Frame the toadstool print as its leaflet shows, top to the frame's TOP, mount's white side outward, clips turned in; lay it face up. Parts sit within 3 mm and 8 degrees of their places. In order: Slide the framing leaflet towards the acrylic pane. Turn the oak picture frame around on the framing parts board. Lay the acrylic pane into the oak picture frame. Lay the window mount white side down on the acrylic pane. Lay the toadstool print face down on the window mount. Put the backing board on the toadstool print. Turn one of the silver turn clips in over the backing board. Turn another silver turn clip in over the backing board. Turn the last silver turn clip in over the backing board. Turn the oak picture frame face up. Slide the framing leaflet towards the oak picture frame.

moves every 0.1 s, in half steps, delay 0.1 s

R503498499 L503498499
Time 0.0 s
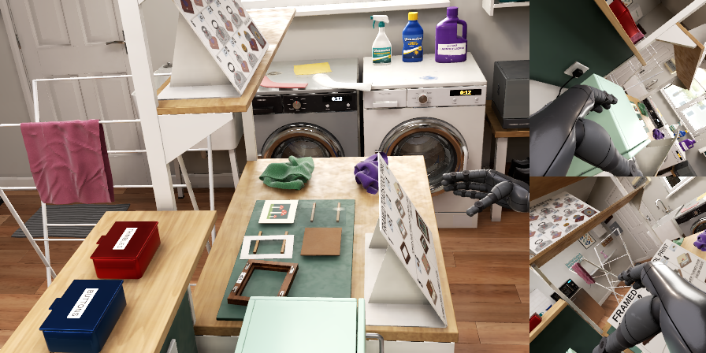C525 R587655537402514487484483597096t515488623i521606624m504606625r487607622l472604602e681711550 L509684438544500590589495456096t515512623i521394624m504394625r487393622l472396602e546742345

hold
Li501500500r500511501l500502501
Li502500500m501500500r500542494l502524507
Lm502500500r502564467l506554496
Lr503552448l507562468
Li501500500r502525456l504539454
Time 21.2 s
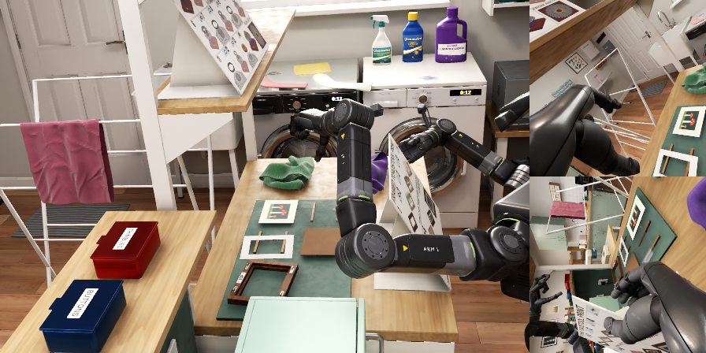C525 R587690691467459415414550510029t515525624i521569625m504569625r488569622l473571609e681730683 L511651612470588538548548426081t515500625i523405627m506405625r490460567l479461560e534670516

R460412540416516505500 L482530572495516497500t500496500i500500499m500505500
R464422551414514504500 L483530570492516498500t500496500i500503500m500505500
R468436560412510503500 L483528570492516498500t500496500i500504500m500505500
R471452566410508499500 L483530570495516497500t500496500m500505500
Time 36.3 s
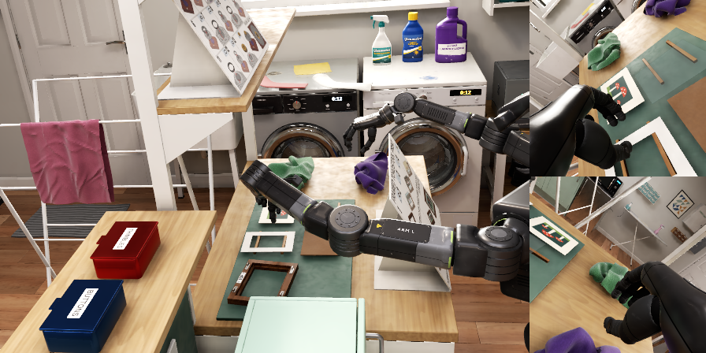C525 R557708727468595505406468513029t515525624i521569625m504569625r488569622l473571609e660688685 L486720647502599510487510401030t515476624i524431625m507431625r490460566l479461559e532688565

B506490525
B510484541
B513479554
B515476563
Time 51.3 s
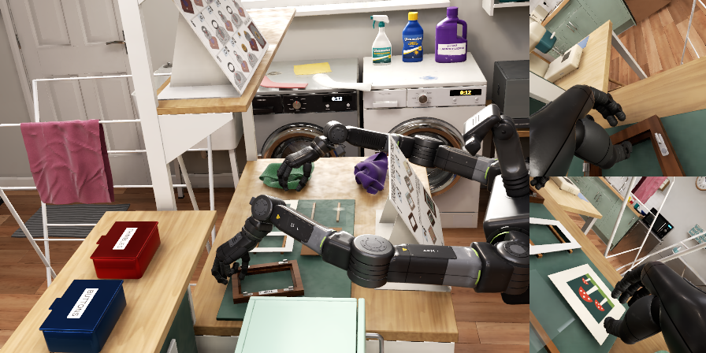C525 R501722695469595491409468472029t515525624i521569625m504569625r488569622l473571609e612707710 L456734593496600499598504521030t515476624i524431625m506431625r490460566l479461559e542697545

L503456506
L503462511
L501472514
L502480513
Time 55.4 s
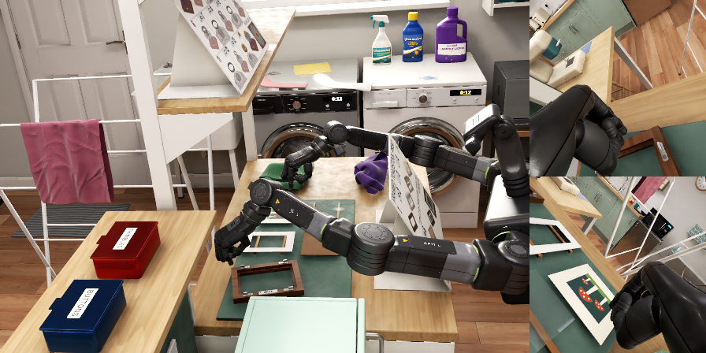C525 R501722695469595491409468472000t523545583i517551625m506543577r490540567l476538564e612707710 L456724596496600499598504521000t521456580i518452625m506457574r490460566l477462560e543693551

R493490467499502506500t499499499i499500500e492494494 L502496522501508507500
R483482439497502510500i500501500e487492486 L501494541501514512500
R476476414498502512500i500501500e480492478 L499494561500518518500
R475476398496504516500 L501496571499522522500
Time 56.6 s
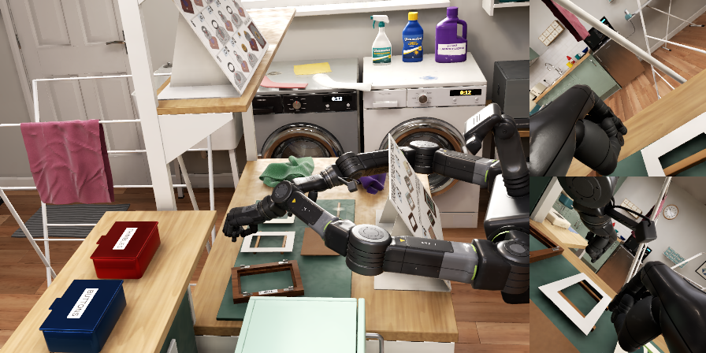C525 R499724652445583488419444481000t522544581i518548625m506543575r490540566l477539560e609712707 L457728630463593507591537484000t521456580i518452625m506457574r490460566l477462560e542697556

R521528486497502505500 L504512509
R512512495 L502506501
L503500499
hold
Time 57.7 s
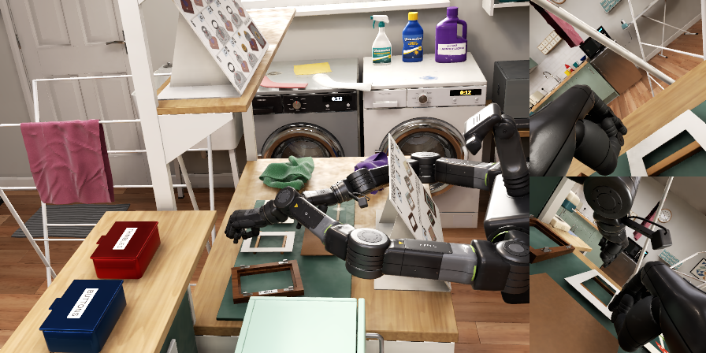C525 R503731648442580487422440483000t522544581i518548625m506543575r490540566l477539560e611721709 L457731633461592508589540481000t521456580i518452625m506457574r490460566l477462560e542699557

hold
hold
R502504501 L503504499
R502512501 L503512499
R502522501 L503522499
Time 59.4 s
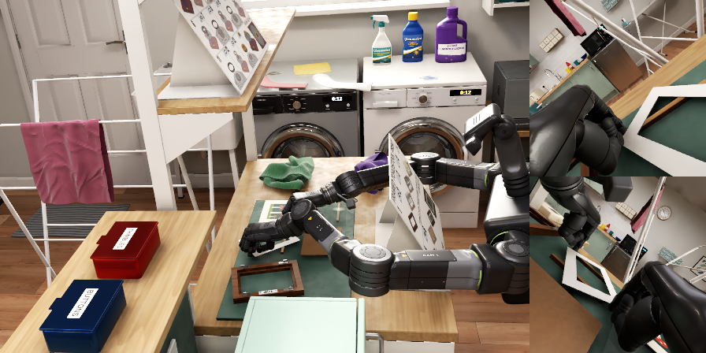C525 R495737660442580487422440483000t522544581i518548624m506543575r490540566l477539560e611722709 L468737623460591509589541481000t521456580i518452625m506457574r490460566l477462560e541701542

R469496520 L537498481
R469498515 L540498485e505494478
R468498513 L542498489e505490482
R468496508 L543496491
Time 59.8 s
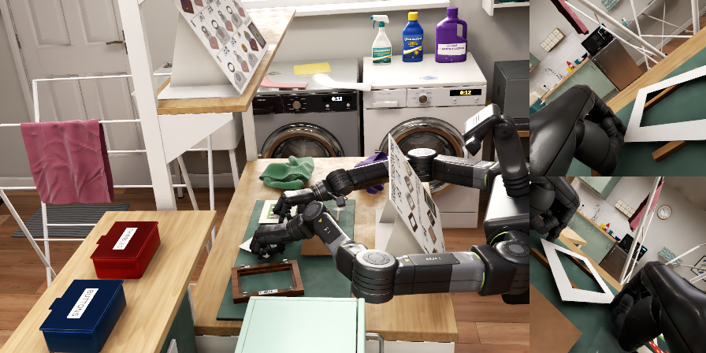C525 R488737663442580487421440483000t522544581i518548624m506543575r490540566l477539560e608717706 L475737619460591509589541481000t521456580i518452625m506457574r490460566l477462560e542700535

R466498504 L544498494
R466496500 L543498500
R467498498 L544498503
R471498496 L540498506
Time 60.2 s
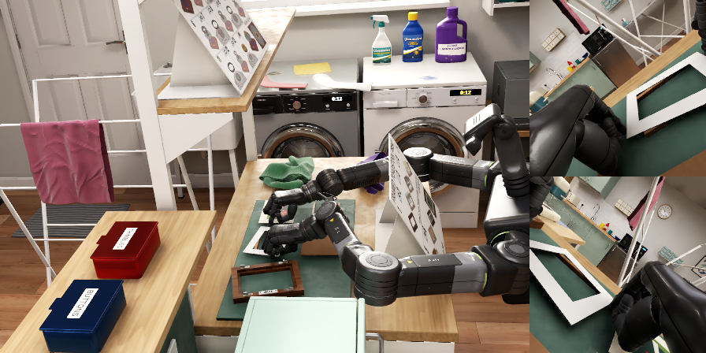C525 R481737664442580487421441483000t522544581i518548625m506543575r490540566l477539560e603714701 L484737618460591509589541481000t521456580i518452625m506457574r490460566l477462560e543699531

R478496495 L534498505
R490498502 L521498500
R500494509 L509494491
R504482514 L501480489
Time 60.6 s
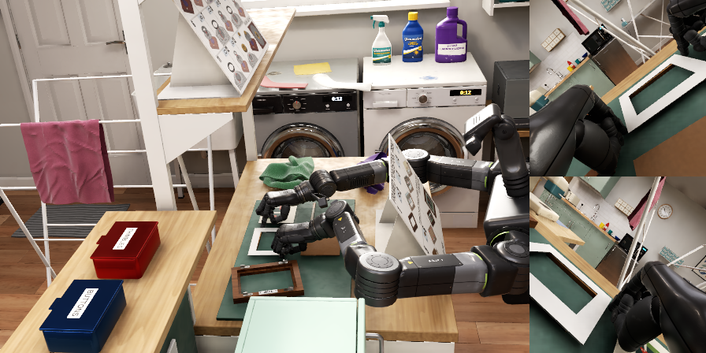C525 R476737665442580487421440483000t522544581i518548625m506543575r490540566l477539560e599713695 L490737618461591509589540481000t521456580i518452625m506457574r490460566l477462560e543699530

R510468512501498498500 L502464492499502502500
R528464506503488495500 L507450508502510505500e505480496
R549470497505476491500 L513444527502520508500e504476500
R569480489507464488500 L517438548505528512500
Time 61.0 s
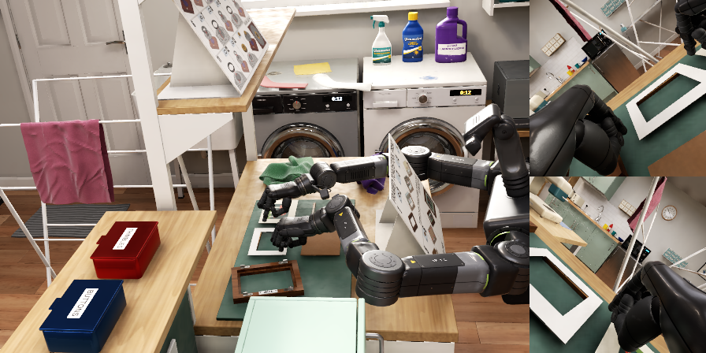C525 R479732666445582485421443478000t522544581i518548625m506543575r490540566l477539560e600711697 L490729619459590511587543477000t521456580i518452625m506457574r490460566l477462560e544697529

R583488481508454484500 L521436559507534513500
R587494474509450482500 L522436561507536513500
R581496468509452482500e510502512 L522434557508536515500
R563498472508462486500 L517442548506532514500
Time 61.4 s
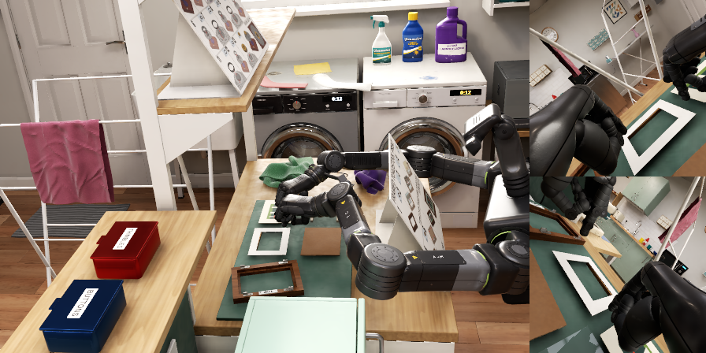C525 R496730661460588476427453450000t522544581i518548625m506543575r490540566l477539560e605713704 L494717631455586525575551459000t521456580i518452625m506457574r490460566l477462560e545694529

R545498479504474488500 L514452537506526510500
R524500488502486492500 L511466526505518507500e502488505
L508476515504510505500e501492507
R503498499 L505488507
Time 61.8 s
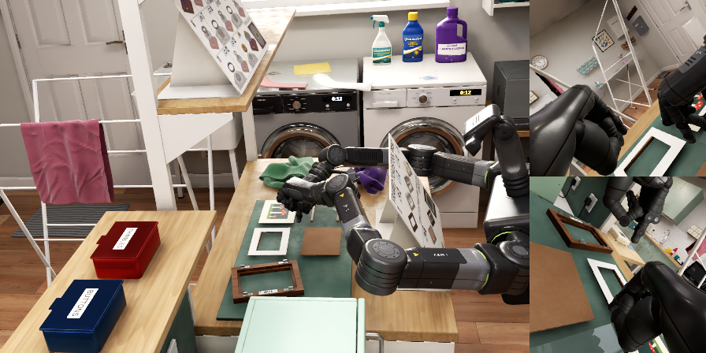C525 R504730657471592473433460437000t522544581i518548625m506543575r490540566l477539560e606712705 L496707639454581536564558449000t521456580i518452625m506457574r490460566l477462560e545691530

L504496502500502500500
hold
hold
hold
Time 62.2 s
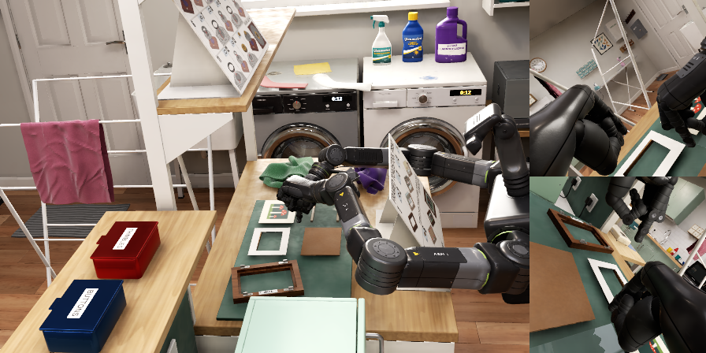C525 R504730657471592473433460438000t522544581i518548625m506543575r490540566l477539560e606712704 L496707639455581536563558449000t521456580i518452625m506457574r490460566l477462560e545691531

R503502499
R503508499
R504518502
R504524502
R506524506
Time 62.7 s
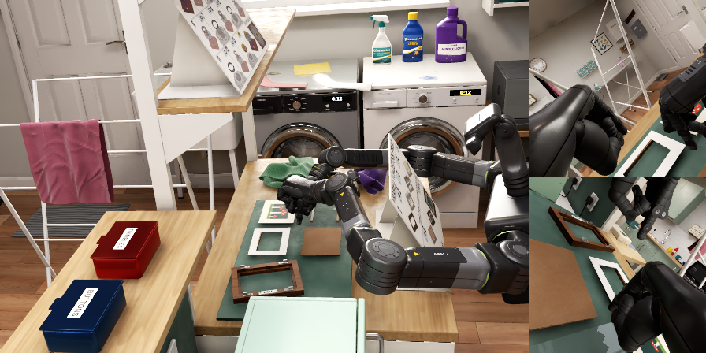C525 R504733657471592473433460437000t522544581i518548625m506543575r490540566l477539560e606713705 L496707639455581536563558449000t521456580i518452625m506457574r490460566l477462560e545691531

R509516509
R513504514
R521500511
R535498503
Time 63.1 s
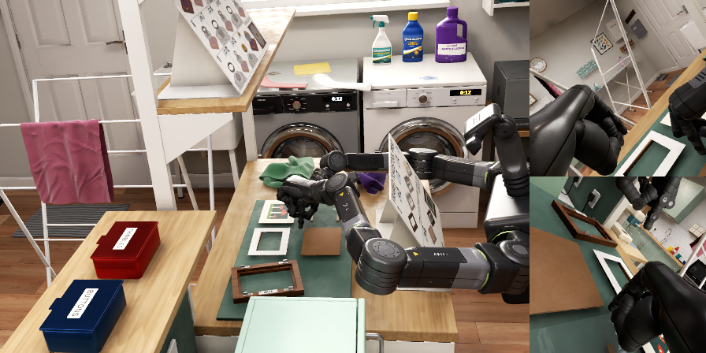C525 R505737659471592473433460438000t522544581i518548625m506543575r490540566l477539560e608716706 L496707639455581536563558449000t521456580i518452625m506457574r490460566l477462560e545691531

R543498496
R547498493
R546498495e529496527
R538498505
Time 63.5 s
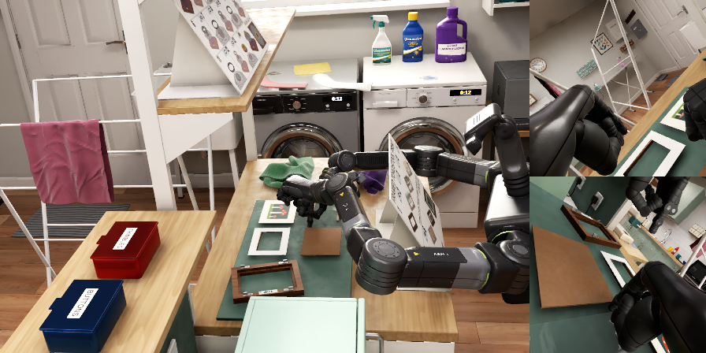C525 R513737659470592473433460438000t522544581i518548625m506543575r490540566l477539560e614717712 L496707639455581536563558449000t521456580i518452625m506457574r490460566l477462560e545691531

R528496515
R520498522
R518498526
R518498526
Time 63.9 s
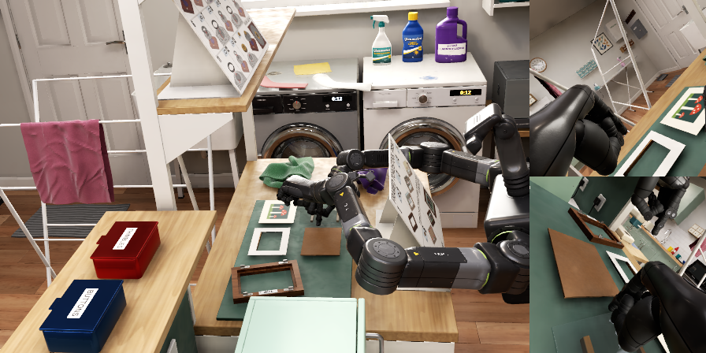C525 R519737662471592473433460438000t522544581i518548625m506543575r490540566l477539560e620716717 L496707639455581536563558449000t521456580i518452625m506457574r490460566l477462560e545691531

R515496522 L502498501
R510484510 L503502506500506500500
R506472501 L508510515500514500500
R512464504 L510526532498528499500
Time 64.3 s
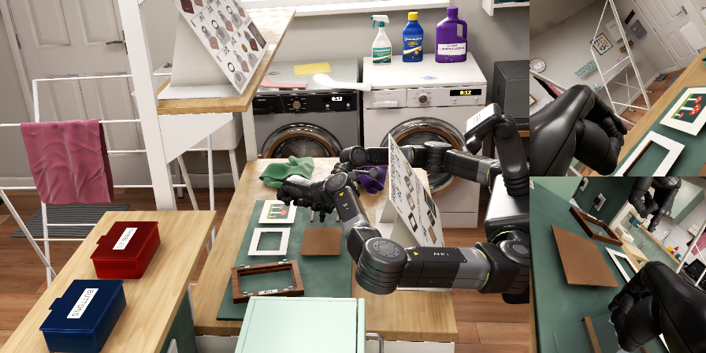C525 R522735666471592473433460438000t522544581i518548625m506543575r490540566l477539560e623716719 L497708640456582538562558447000t521456580i518452625m506457574r490460566l477462560e545692531

R522466514503498499500 L514538550496542498500
R541478538504498497500e532486521 L514546562496550498500e493506530
R556492553505500496500e547490530 L513546564498550499500
R558498553503500495500e548498528 L511536556500544500500e493502544
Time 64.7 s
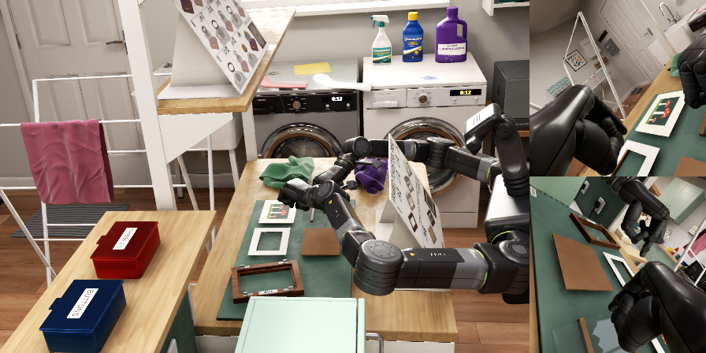C525 R527730671472592474433462436000t522544581i518548625m506543575r490540566l477539560e629713723 L499717652470583547544555429000t521456580i518452625m506457574r490460566l477462560e543693536

R550498543502498496500e541502520 L507528547500536500500e488526544
R545498535502498496500 L505524541500532500500e484560546
R550500538505498496500 L504532548498536499500e484594560
R559500543505498496500 L505538555498542499500e490604583
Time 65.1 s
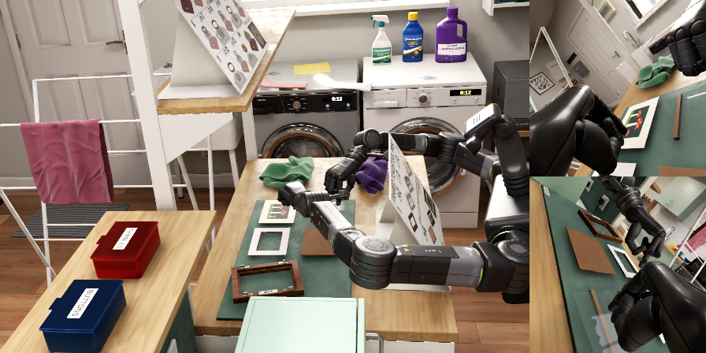C525 R537730679474593475433464435000t522544581i518548625m506543575r490540566l477539560e636713726 L501722661482584552526555421000t521456580i518452625m506457574r490460566l477462560e542698543

R555498541 L507536551498540499500
R545498531502500496500 L507524538499530502500
R528498515 L506512519501518503500
hold
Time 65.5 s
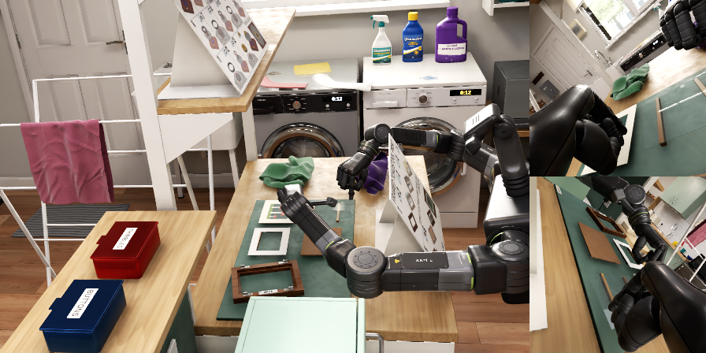C525 R548730688477595478432468434000t522544581i518548625m506543575r490540566l477539560e648713730 L503730672497585553504553415000t521456580i518452625m506457574r490460566l477462560e541715560

hold
L501498498500500500500
R501498498 L501498498
hold
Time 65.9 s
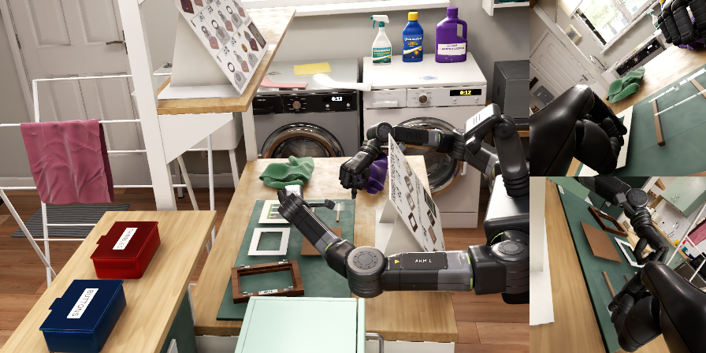C525 R549730688477595478432468434000t522544581i518548625m506543575r490540566l477539560e648713730 L503731672498584554502554416000t521456580i518452625m506457574r490460566l477462560e541715561

R501500498 L502498496
R500506500 L502504492
R499512502 L505512487
R500520504 L505520487
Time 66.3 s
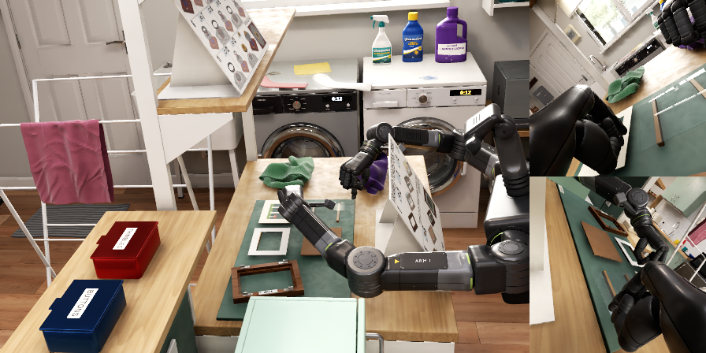C525 R549731689477595478432468434000t522544581i518548625m506543575r490540566l477539560e648714730 L503732672498584554502554416000t521456580i518452625m506457574r490460566l477462560e541716559

R499522502 L504522488
R497520501 L506520494
R494514499 L507512495
R489506503 L512506490
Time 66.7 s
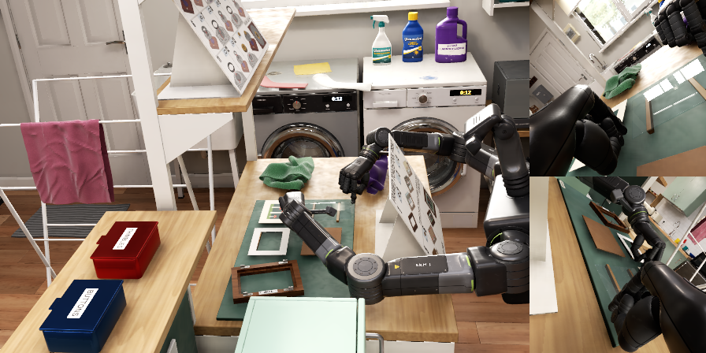C525 R548736690477595478432468434000t522544581i518548625m506543575r490540566l477539560e648716730 L503736670498584554502554416000t521456580i518452625m506457574r490460566l477462560e541719558

R485500510 L516500483
R481496522 L520498475
R479496527 L523498469
R478496529i499501500 L529498468i499500500
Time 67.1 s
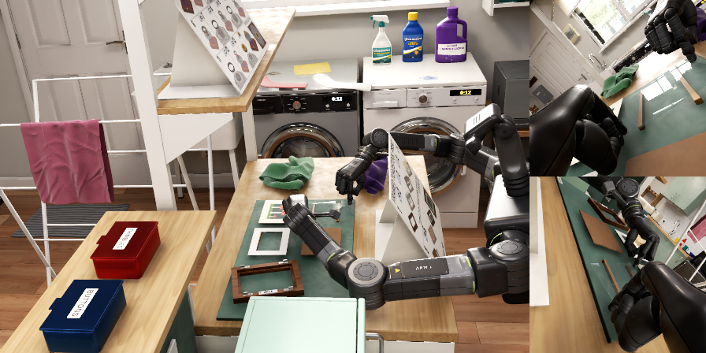C525 R545737692477595478432468434000t522544581i518547624m506543575r490540566l477539560e645717729 L506737668498584554502554416000t521456580i518452625m506457574r490460566l477462560e541720553

R474498527e471494491 L530498469e500492462
R471498525 L533498472
R468496521 L534496475
R467498519i500502501 L536498479
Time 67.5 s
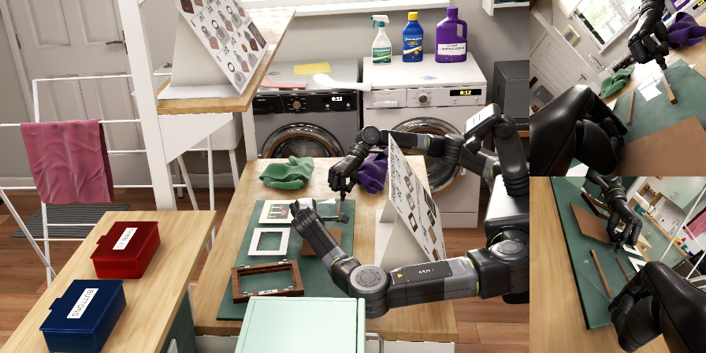C525 R539737699477595477432468434000t521544581i518546624m506543575r490540566l477539560e638716727 L513737661498584554502554416000t521456580i517452625m506457574r490460566l477462560e541718542

R466496513 L535496480
R465496511 L538498484
R464496508 L540496489
R463498505 L542498493
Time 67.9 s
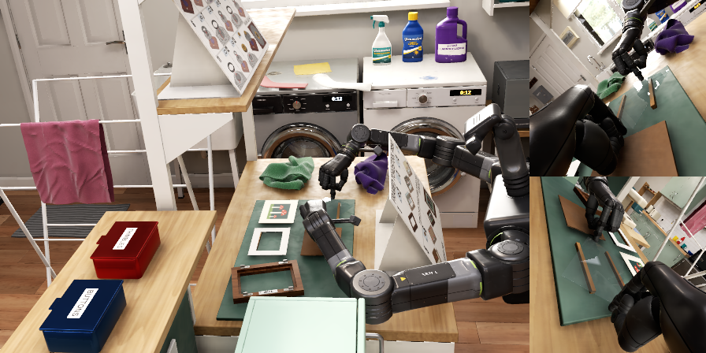C525 R532737702477595477432468434000t522544581i518547624m506543575r490540566l477539560e632716724 L519737658498584554502554416000t521456580i517452624m506457574r490460566l477462560e541716537

R462498500 L543498496e501480489
R462498495 L541498499e501476494
R465498493 L538496502
R473498495 L532498504
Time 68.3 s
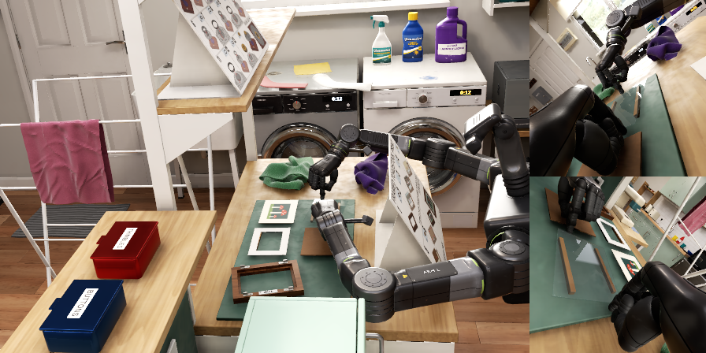C525 R523737703477595477432468434000t522544581i518548625m506543575r490540566l477539560e621714718 L529737657498584554502554416000t521456580i517452624m506457574r490460566l477462560e542711534

R481496497502500501500 L522498501
R493494505 L513496493
R501490512 L503490486
R505476512 L497474485500498500500
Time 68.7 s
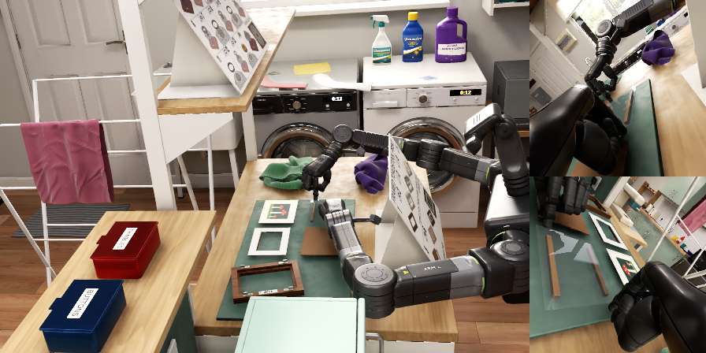C525 R519737703477595478432468434000t522544581i518548625m506543575r490540566l477539560e618713716 L532737657498584554502554416000t521456580i517452625m506457574r490460566l477462560e542709533

R502460508 L487460486502492501500
R496456503 L469460486505478503500
R492462498 L451470485507468504500
R491470495 L444476486507462504500e502498492
